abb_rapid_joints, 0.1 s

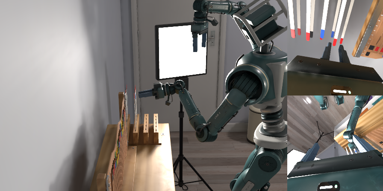R joints 145 12 -103 83 -37 97 -112, 352 -6 427, 0 0 -100, 0 100 0, 110. L joints 30 2 -31 101 -48 -77 51, 606 175 189, 86 47 -17, -48 88 0, 25. Torso joints 432. Base. Camera -302 1728 849, 47 -81 -35, -87 -49 -3
T_ROB_R: MoveAbsJ [144.7,12.2,-103.1,83.3,-37.4,97.4,-111.8], vmax, fine, tool0;
T_ROB_R: g_MoveTo 110.0;
T_ROB_L: MoveAbsJ [29.6,2.1,-30.7,100.8,-48.3,-76.9,51.1], vmax, fine, tool0;
T_ROB_L: g_MoveTo 24.7;
Set_torso [432.1];
Set_base [0.0,0.0,0.0];

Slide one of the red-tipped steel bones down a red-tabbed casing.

T_ROB_L: MoveAbsJ [31.4,2.5,-29.3,97.3,-46.9,-74.4,51.8], vmax, fine, tool0;
Set_base [0.1,0.0,0.0];
